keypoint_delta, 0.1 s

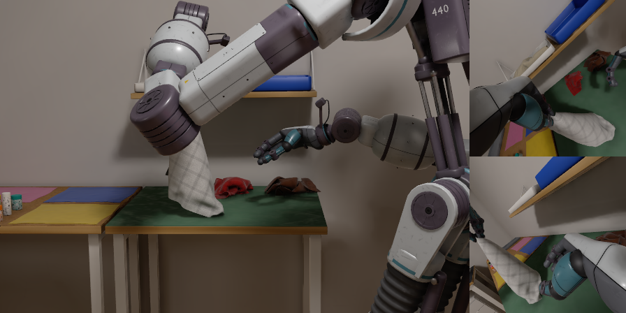R 82 280 1948, -82 50 -29, -34 0 94, 34, tips 21 30 154, 30 85 155, 5 85 155. L -136 116 1917, -21 98 1, 0 1 -100, 0, tips 21 -50 154, 30 -66 156, 5 -61 154. Base. Camera 1202, 0 14 99, 100 1 0

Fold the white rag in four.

R500500500499500504502500496t500500500i500499500 L502497494494500505499500505t502478492i499516493m501506497 B500500500
